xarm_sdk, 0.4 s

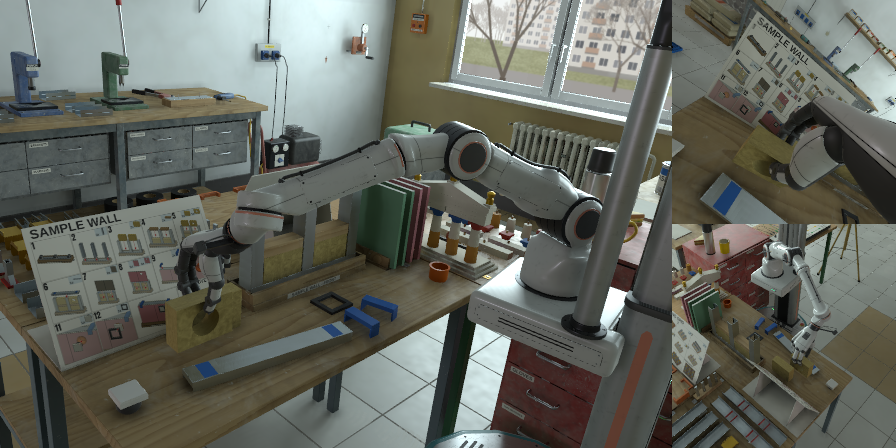R 593 623 151, 11 -1 -99, 99 -12 11, 41, tips 21 34 176, 33 96 178, 9 97 177, -14 58 84, -30 58 76. Base. Camera -251 1315 759, 55 -75 -36, -78 -62 9
arm.set_servo_cartesian([593.2, 622.5, 150.7, 173.8, -0.1, 83.3])
arm.set_gripper_position(258)
arm.move_thumb(21.3, 33.9, 176.4)
arm.move_index(33.4, 96.4, 178.0)
arm.move_middle(9.2, 96.6, 177.3)
arm.move_ring(-13.7, 58.0, 84.5)
arm.move_little(-30.4, 58.0, 76.1)
base.move(0.0, 0.0, 0.0)

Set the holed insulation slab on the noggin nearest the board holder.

arm.set_servo_cartesian([574.5, 549.0, 216.5, 174.1, 0.2, 83.3])
arm.set_gripper_position(166)
arm.move_thumb(22.2, 48.3, 173.0)
arm.move_index(32.5, 89.0, 176.5)
arm.move_middle(8.9, 90.3, 175.1)
arm.move_ring(-14.7, 59.0, 80.5)
arm.move_little(-30.4, 59.0, 73.1)
base.move(0.0, -0.1, 0.0)
